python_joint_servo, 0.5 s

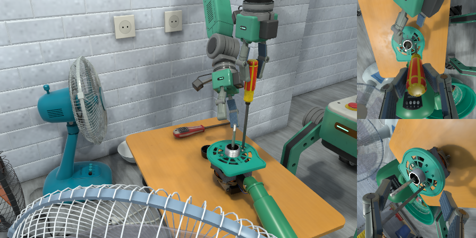R joints 76 38 55 95 46 5 147, 495 -142 410, 29 64 -71, -73 -33 -60, 80. L joints 95 -9 62 71 106 66 -11, 485 -84 555, -1 1 -100, -100 -7 1, 24. Torso joints 38. Base. Camera 936 429 788, -40 -79 -46, -89 46 0
right.servo_j([1.319, 0.670, 0.967, 1.657, 0.805, 0.084, 2.566])
right.gripper.move(0.080)
left.servo_j([1.663, -0.153, 1.089, 1.237, 1.846, 1.150, -0.195])
left.gripper.move(0.024)
torso.move(0.038)
base.move(0.000, 0.000, 0.000)

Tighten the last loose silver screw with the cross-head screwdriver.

right.servo_j([1.322, 0.671, 0.966, 1.661, 0.806, 0.086, 2.567])
left.servo_j([1.737, -0.181, 0.994, 1.262, 1.961, 1.060, 0.997])
left.gripper.move(0.000)
torso.move(0.037)
